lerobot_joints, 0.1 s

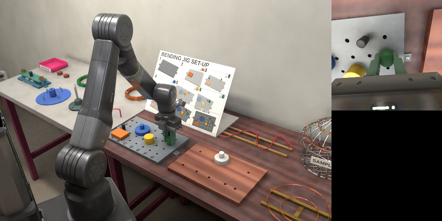R joints -35 44 97 0 39 14, 466 209 37, 0 0 -100, 36 -93 0, 27. Torso joints 447. Base. Camera -48 -874 881, 37 78 -50, 88 -46 -8
{"j1.pos": -35.4, "j2.pos": 44.0, "j3.pos": 96.8, "j4.pos": 0.2, "j5.pos": 39.3, "j6.pos": 14.3, "grip.pos": 25, "t1.pos": 446.9, "forward.pos": 0.0, "left.pos": 0.0, "turn_left.pos": 0.0}

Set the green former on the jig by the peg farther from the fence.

{"j1.pos": -35.4, "j2.pos": 44.0, "j3.pos": 96.8, "j4.pos": 0.1, "j5.pos": 39.3, "j6.pos": 14.3, "grip.pos": 35, "t1.pos": 446.9, "forward.pos": 0.0, "left.pos": 0.0, "turn_left.pos": 0.0}
